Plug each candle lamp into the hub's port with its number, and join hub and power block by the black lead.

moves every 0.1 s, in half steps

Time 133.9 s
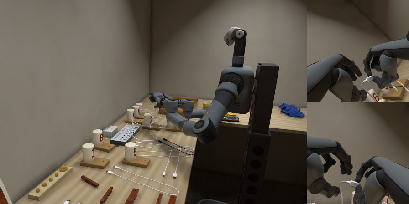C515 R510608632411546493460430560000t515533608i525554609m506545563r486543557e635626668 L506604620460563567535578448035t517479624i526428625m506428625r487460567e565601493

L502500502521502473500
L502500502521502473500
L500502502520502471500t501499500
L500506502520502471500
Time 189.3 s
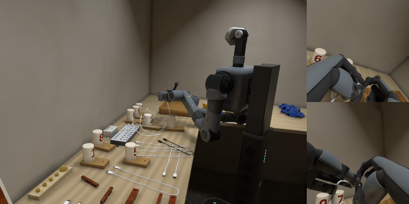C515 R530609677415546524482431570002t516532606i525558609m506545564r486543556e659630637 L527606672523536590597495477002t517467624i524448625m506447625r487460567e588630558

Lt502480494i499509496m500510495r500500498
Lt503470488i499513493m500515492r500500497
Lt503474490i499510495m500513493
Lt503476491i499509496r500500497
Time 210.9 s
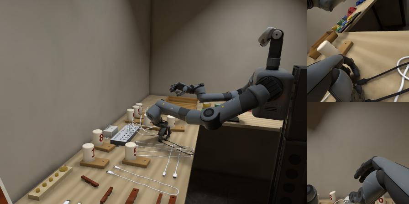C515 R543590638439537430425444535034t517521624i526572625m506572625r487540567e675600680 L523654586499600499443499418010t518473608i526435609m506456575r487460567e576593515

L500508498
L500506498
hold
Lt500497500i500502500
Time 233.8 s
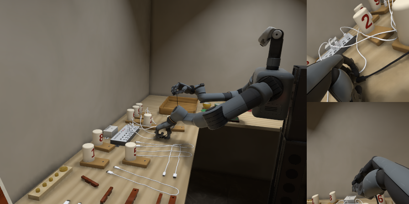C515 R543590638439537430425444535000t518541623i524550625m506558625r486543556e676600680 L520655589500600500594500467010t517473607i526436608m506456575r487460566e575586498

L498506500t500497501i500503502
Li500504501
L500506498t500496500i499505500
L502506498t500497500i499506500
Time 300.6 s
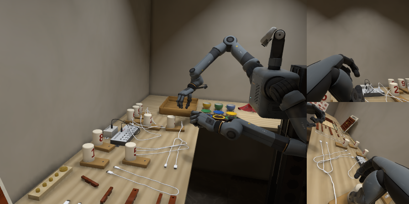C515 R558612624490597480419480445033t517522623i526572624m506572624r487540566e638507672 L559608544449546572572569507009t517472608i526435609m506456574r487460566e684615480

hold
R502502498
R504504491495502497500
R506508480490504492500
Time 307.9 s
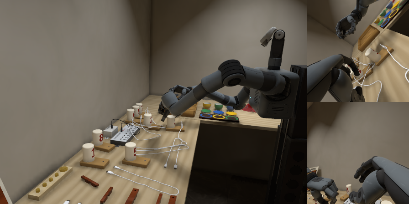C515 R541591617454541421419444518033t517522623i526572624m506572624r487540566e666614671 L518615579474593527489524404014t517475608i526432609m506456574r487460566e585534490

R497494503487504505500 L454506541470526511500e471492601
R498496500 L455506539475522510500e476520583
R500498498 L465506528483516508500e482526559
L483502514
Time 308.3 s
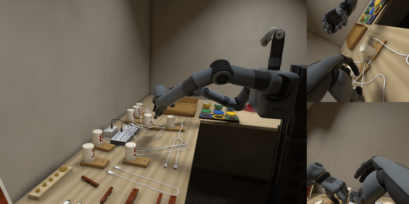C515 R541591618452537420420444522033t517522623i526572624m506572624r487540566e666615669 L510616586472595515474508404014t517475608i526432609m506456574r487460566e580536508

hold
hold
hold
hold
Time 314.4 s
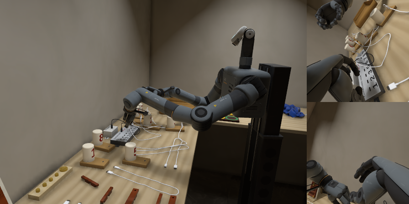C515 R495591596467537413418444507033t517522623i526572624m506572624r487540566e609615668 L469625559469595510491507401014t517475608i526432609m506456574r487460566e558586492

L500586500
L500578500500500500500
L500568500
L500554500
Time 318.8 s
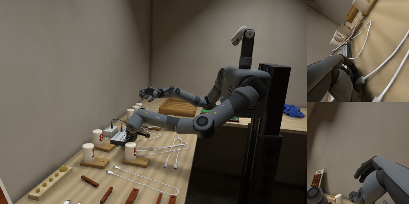C515 R495591596467537413418444507033t517522623i526572624m506572624r487540566e609615668 L472651558469595510491507401003t517469607i525442609m506456565r487458557e563596496

L502432502500498500500t502496499i500505498m500499498r500499499
L505440503495486497500t501496499
L505456505489474496500
L508466508485464495500
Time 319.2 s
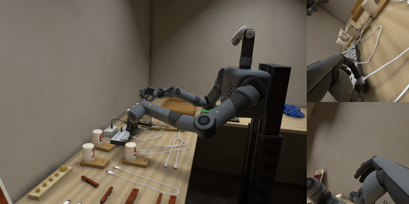C515 R495591595467537413418444507033t517522623i526572624m506572624r487540566e609615668 L473640558470595505498505400004t517469607i525442609m506455563r486457556e563594492

L513468511482456494500
L515468511478450495500
L513470511478446495500t501494498i499506497
L513474513478446493500t501493498i499507496
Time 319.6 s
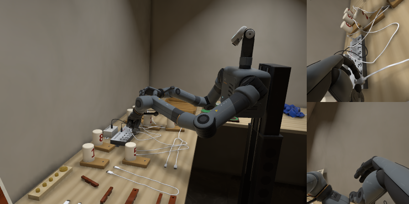C515 R495591595467537413418444507033t517522623i526572624m506572624r487540566e609615668 L476632560477595479536488408004t517469607i525442609m506455563r486457556e563593492

L515476513478446495500t502492497
L517478511486446501500t502491497i499509495
L518478508496448511500t502490496i499510494
L520480506507452523500
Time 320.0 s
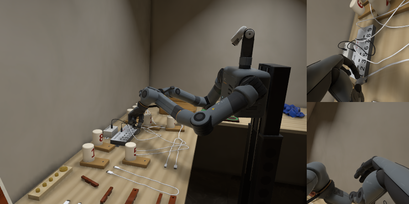C515 R495591596467537413418444507033t517522623i526572624m506572624r487540566e609615668 L480627561488592463569480431004t517469607i525442609m506455563r486457556e561594497

L522480505515454531500
L524484505518456533500
L522484505518456535500
L522484505518456535500
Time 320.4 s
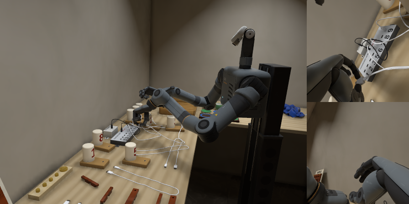C515 R495591595467537413418444507033t517522623i526572624m506572624r487540566e609615668 L484623563477592468590508457004t517469607i525442609m506455563r486457556e568602496

L522484507520456534500e525532509
L524484507526464533500e527530502
L523484503532474534500e537532492
L525486501540484532500e549534479
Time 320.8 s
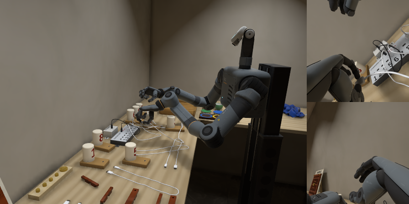C515 R495591596467537413418444507033t517522623i526572624m506572624r487540566e609615668 L489619564462590478592536487004t517469607i525442609m506455563r486457556e574609496

R502500498 L525484501548492532500e557534469
R510504490 L525484501551496534500
R522506479 L527484502550496532500
R529510473 L529484502550496532500
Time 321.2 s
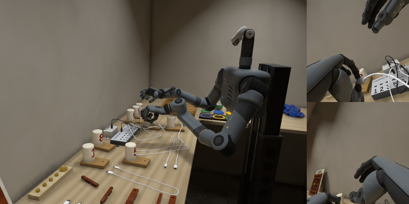C515 R497591593467537413418444507033t517522623i526572624m506572624r487540566e611617666 L493616566441580507581558509004t517469607i525442609m506455563r486457556e587616490

R534512468 L529484502549498534500e562524482
R537514463 L528486504544498531500e553518488
R538518457 L526486506543498527500e544516496
R532526458 L524486507536498525500
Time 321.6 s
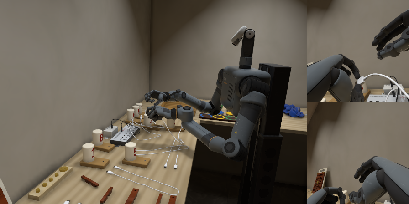C515 R505594586467537413418444508033t517522623i526572624m506572624r487540566e617623658 L499611567424558530565568532004t517469607i525442609m506455563r486457556e599621488

R522532462 L522486505529498520500
R510536469 L513492503517500511500t502492497i499509494
R499540478 Lt501495498i499506496
R494536483 Lt501496499i499505497
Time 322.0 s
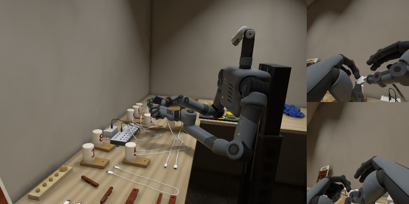C515 R507602579467537413418443508033t517522623i526572624m506572624r487540566e621625653 L502609568419546536559569542004t517469608i525442609m506455563r486457556e603622488

R495530485 L498500500500500500500
R498516492
hold
R500500500
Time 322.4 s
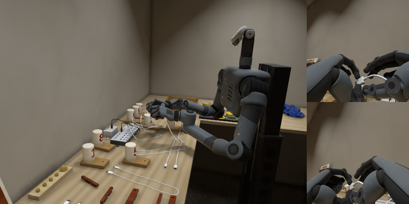C515 R507606577467537413418444508033t517522623i526572624m506572624r487540566e621626652 L502609568419546536559569542004t517469608i525442609m506455563r486457556e603622488

hold
hold
hold
Re493494516 L502500500
Re485484536
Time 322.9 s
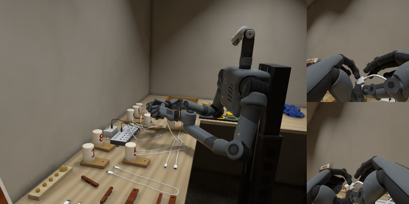C515 R507606577467537413418444508033t517522623i526572624m506572624r487540566e620625653 L502609568419546536559569542004t517469608i525442609m506455563r486457556e603622488

Re481478545
R500500502500498500500e482478541
R502500500e485480532
Re487484525
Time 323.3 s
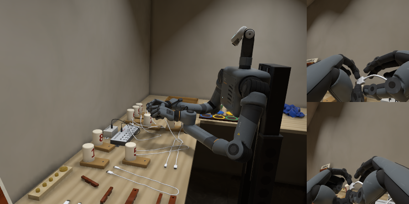C515 R507606577467537413418444507033t517522623i526572624m506572624r487540566e617621662 L502609568419546536559569542004t517469608i525442609m506455563r486457556e603622488

Re488486521
hold
Re490490512
hold
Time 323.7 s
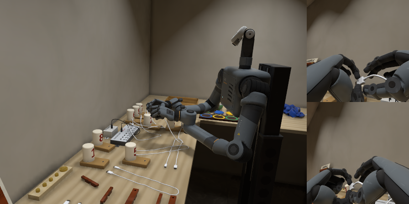C515 R507606577467537413418444507033t517522623i526572624m506572624r487540566e614618665 L502609568419546536559569542004t517469608i525442609m506455563r486457556e603622488

R502502498
hold
R502500500500498500500e492492510
Re490492510
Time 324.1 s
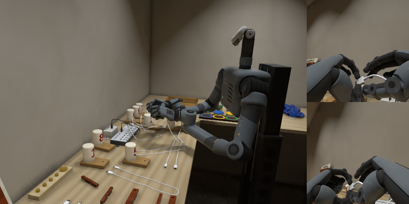C515 R507606577467537413418443507033t517522623i526572624m506572624r487540566e614617666 L502609568419546536559569542004t517469608i525442609m506455563r486457556e603622488

R500502498501502494500t500503500i500496500m500496500
R501498496497512486500t500505500i500498500m500498500e490488512
R503494493498522480500t500500501i500500501e484480522
R503492493496528474500t500502500i500499500m500499500
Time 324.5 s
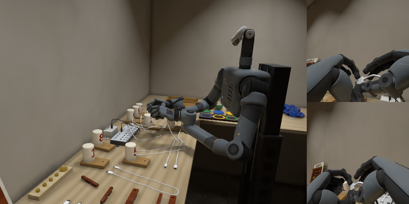C515 R507605576462539416413453518029t517524624i526571625m506570624r487540566e611615669 L502609568419546536559569542004t517469608i525442609m506455563r486457556e603622488

R503492493495530468500t501513497i499492499m500492498r500500498
R503494493495534466500t500502500i500498500m500499500r500500501
R502496491497534466500t500498500r500500501
R502496489497532468500i500502500m500503501
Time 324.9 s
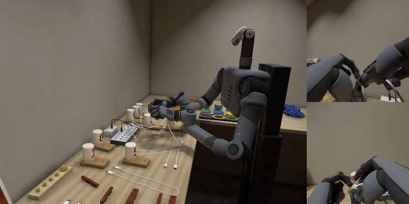C515 R507604575453547425411477540024t517528623i525568625m506568624r487540567e604612670 L502609568419546536559569542004t517469608i525442609m506455563r486457556e603622488

R500496490496526474500
R496502491498518482500e471508472
R494504491499512488500t500503500i500496500m500496500
Rt500504500m500495500
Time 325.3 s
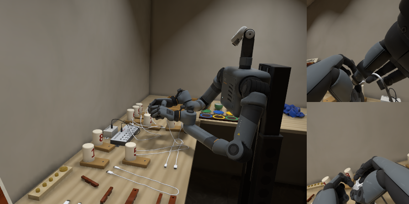C515 R506605573451551430415488551022t517527623i525566624m506566625r487540567e598614664 L502609568419546536559569542004t517469608i525443609m506455563r486457556e603622488

Ri500496500m500495500
R500500500t500503500i500496500m500495500
Ri500496500m500495500
Rt500503500i500496500m500495500
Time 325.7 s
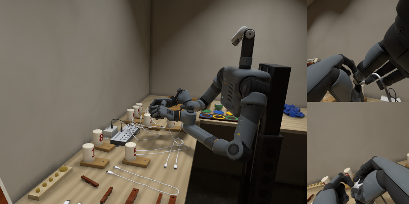C515 R506605573451552430415488551013t517531623i525561625m506560625r487540567e598614664 L502609568419546536559569542004t517469608i525443609m506455563r486457556e603622488

Ri500495500m500495500
Rt500503500i500495500m500495500
Rt500503501i500495500m500495500
Rt500503501i499495500m500495500
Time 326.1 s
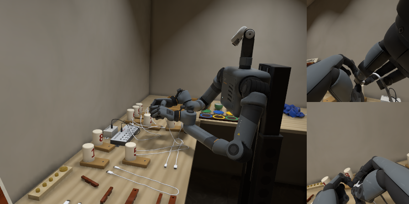C515 R506605573451552430415488551004t517534624i524556625m506554625r487540567e598614664 L502609568419546536559569542004t517470608i525443609m506455563r486457556e603622488

Rt500504500i499494500m500499500
Rt500506499i499493499
Rt500502499m500498499 Lt502494498i500506496
Rt501511497i499493497m500493497r500500499 Lt502493498i499507496
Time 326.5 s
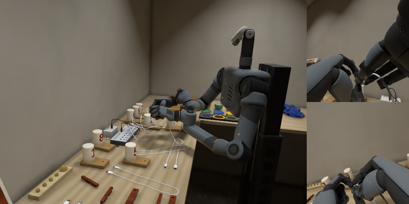C515 R506605573451551430415488551001t517535624i524553626m506554625r487540567e598614664 L502609568419546536559569542004t517470608i525443609m506455563r486457556e603622488

Rt502522491i499487494m500487494r500500497 Lt502492497i499508495
Rt504532485i499483492m500484491 Lt502491497i499509495
Rm500484491r500500497 Lt502489496
Rr500500497 Lt502489495i499510494
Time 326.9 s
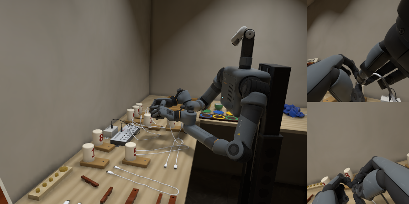C515 R506605573450552430415488552000t517539623i524552625m506553625r487540563e598614664 L502609568419546536559569542004t518470608i525443608m506455563r486457556e603622488

Rr500500497
Rr500500497
hold
Rr500501497
hold
Lt501493498i500506497
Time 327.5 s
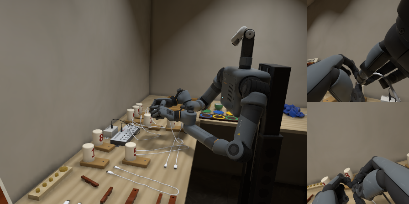C515 R506605573450552430415488552000t517539623i524552625m506553625r487541558e598614664 L502609568419546536559569542004t518470608i525443608m506455563r486457556e603622488

Rr500501498 Lt500499500i500501500
Lt500501500i500499500
Lt500502500i500498500
Lt500502500i500497500
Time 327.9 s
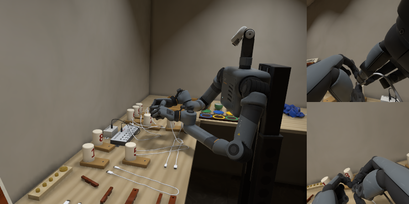C515 R506605573450552430415488552000t518540623i524552625m506553625r487542557e598614664 L502609568419546536559569542006t518471608i525443608m506455563r486457556e603622488

Lt500503500i500496500
Lt500505500i501491501m500501503r500501503
Lt500502499i501490501m500502507r500501505
Li501490502m500501508r500500506
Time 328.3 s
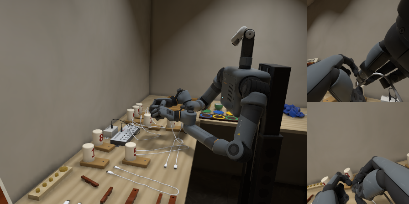C515 R506605573451552430415488551000t518540623i524552625m506553625r487542557e598614664 L502609568419546537559569542013t518475608i526434608m506457568r487458560e603622488

Lt500498500i501493502m500501507r500501506
L502498498i500500501m500500505r500501505
L510496490i500503500r500501504
L518492482m500499502
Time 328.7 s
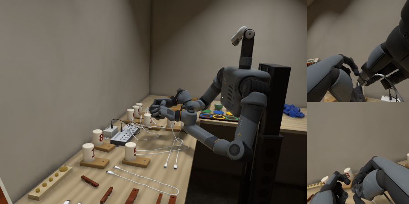C515 R506605573451552430415488551000t518540623i524552625m506553625r487542557e598614664 L503608567419546536559569542012t518474608i526432609m506457574r487459566e604622487

L526488478
L524488478
hold
hold
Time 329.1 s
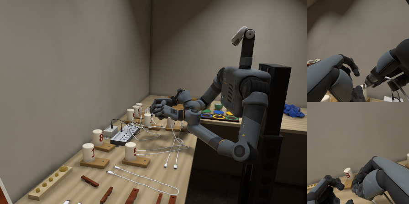C515 R506605573451552430415488551000t518540623i524552625m506553625r487542557e598614664 L507607564419546536559569542012t518474608i526433609m506456575r487459567e608622483

L500500500
L500500500
R494502499504498499500 L501500496
R472510502512492499500 L504500491
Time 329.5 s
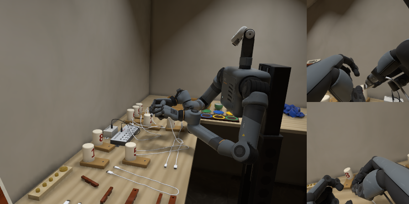C515 R505606573452553430414488550000t518540623i524552625m506553625r487542557e598614664 L507607563419546536559569542012t518474608i526433609m506456575r487459567e608622483

R452516507522488499500 L505502487
R443520511530482497500 L504504483
R441520509536478498500e440442524 L504504481
R439518510540476497500e434432519 L507502478
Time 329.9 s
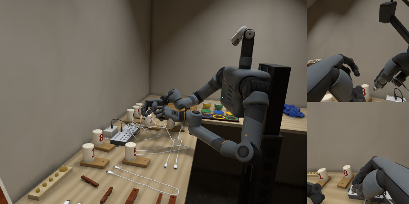C515 R495610574461567437409480536000t518540623i524552625m506553625r487542557e587605667 L508607560419546536559569542012t518474608i526433609m506456575r487459567e610621480

R439518510542474497500e435430510 L509502477
R440518507545472498500e435430504 L509502475
R440518507547472498500 L507502476
R440518507547472498500 L507502476e512488479
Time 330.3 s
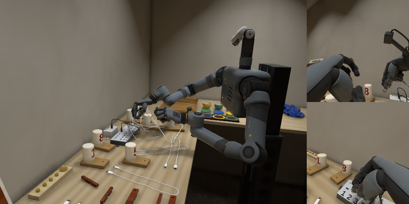C515 R480616577475588459403475504000t518540623i524552625m506553625r487542557e573590668 L510608554419546536559569542012t518474608i526433609m506456575r487459567e614619476

R442518505545472498500 L507504478e512486479
R444520504543474499500 L506504480e513488483
R446524504540476497500 L506502482e511492485
R448530505536478498500 L506500482e510492488
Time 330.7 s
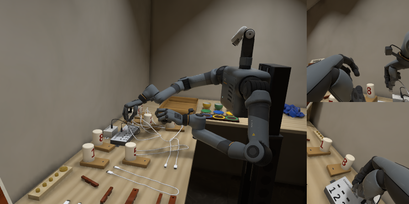C515 R468622578483597484405479477000t518540623i524552625m506553625r487542556e562579661 L512608550419546536559569542012t518474608i526433609m506456575r487459567e616616472

R456536506531482499500 L503502487e508494490
R470546503522486499500 L503502493e505496495
R482552500514492499500 Le502498500
R492548502
